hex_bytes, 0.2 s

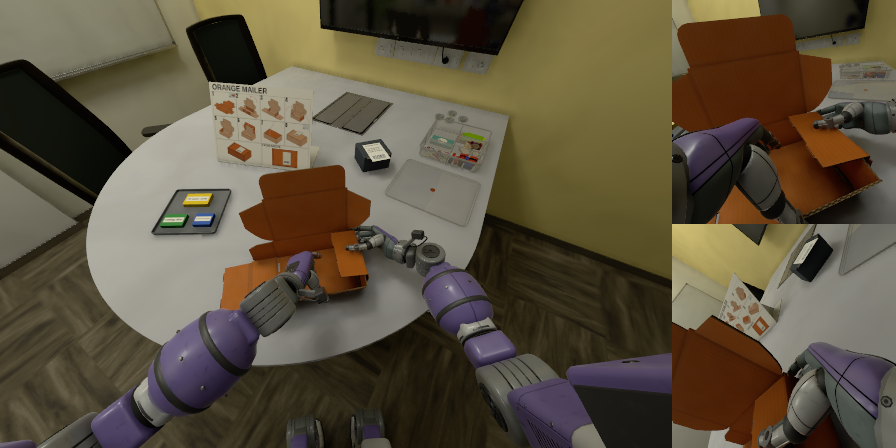R 38 539 366, -100 8 -6, -2 36 93, 51, tips 19 1 124, 15 91 126, 6 44 73, -10 40 65. L -37 539 251, 41 90 13, 18 6 -98, 72, tips 15 12 123, 15 -106 124, 6 -44 74, -10 -40 66. Base. Head -6 52. Camera 1361, 0 79 62, 100 0 0

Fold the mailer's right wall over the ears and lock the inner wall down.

8008008008008008009E780080080080080080080080080080080080084F8047A097F7B28A4401800800800800800800800800800800800800800800800800800
